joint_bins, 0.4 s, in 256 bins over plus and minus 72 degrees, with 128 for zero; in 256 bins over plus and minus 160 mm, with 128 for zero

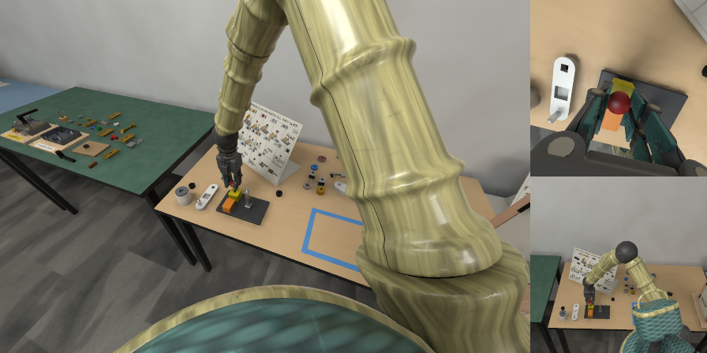R joints 135 -6 15 107 -13 -28 62, 704 -49 104, 1 1 -100, -59 -81 -1, 29. Torso joints 648. Base. Head -16 45. Camera 128 -23 699, 68 -19 -71, -27 -96 0

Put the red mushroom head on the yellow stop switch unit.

127 127 127 129 128 131 128 44 128 128 128 128 128 128
